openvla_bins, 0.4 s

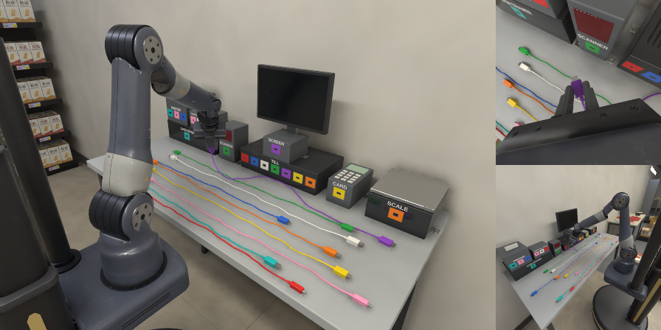R -137 -71 1162, -4 54 84, 100 -2 6, 21. Base. Camera 551, 0 -90 -44

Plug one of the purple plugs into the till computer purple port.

187 145 76 128 180 153 0 128 128 128
